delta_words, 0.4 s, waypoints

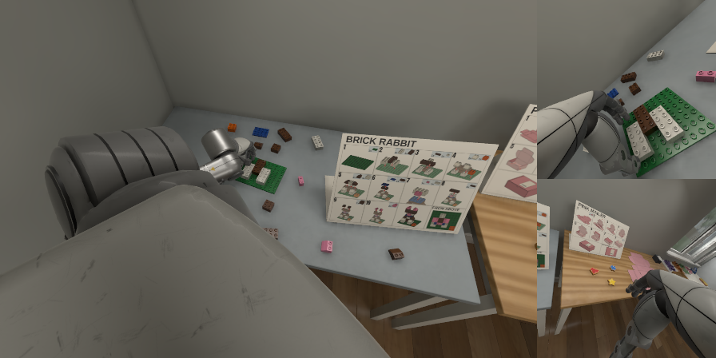R 657 412 -77, 0 100 0, 83 0 56, 104, tips 9 -10 133, 25 112 135, 7 113 135, -11 113 131. L -84 716 563, 0 100 -1, -38 -1 -92, 66, tips 12 -10 134, 25 -92 135, 7 -93 135, -11 -44 71. Base. Head 55 55. Camera 767, 0 82 57, 100 0 0

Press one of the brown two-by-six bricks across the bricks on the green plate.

R right 0 tipaway 0 L left 64 up 14 away 11 cw 1 close 23t501483499i500512499m500512499r500500499 B500500500
